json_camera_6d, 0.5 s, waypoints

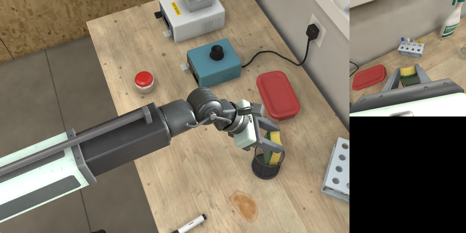R 261 58 997, 76 32 56, 4 85 -53, 47. Camera 1077, -7 -52 -85
{"arm": {"position": [0.261, 0.058, 0.997], "rotation": [0.646, -0.430, -0.630, 0.043, 0.845, -0.533], "gripper": 0.047}}

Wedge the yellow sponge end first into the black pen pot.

{"arm": {"position": [0.265, 0.089, 1.047], "rotation": [0.650, -0.428, -0.628, 0.043, 0.845, -0.532], "gripper": 0.046}}
